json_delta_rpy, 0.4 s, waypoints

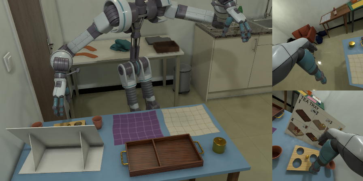R 242 -749 192, -1 0 -100, 72 -69 -1, 118, tips 22 -11 152, 30 127 154, 6 128 154. L 688 190 507, 0 0 -100, -100 0 0, 119, tips 22 14 152, 30 -130 154, 6 -130 154. Base. Camera 1432 -1080 944, -70 51 -50, 60 80 -4

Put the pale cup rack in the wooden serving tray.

{"right": {"position": {"x": 0.2, "y": -0.1, "z": -60.5}, "rotation": {"roll": 0.2, "pitch": -0.1, "yaw": -14.0}, "grip": 0.73, "thumb": {"thumb_x": 0.2, "thumb_y": 16.9, "thumb_z": 0.7}, "index": {"index_x": -0.1, "index_y": -16.8, "index_z": 0.7}, "middle": {"middle_x": 0.0, "middle_y": -17.8, "middle_z": 0.0}}, "left": {"position": {"x": 0.2, "y": -0.1, "z": -0.1}}}
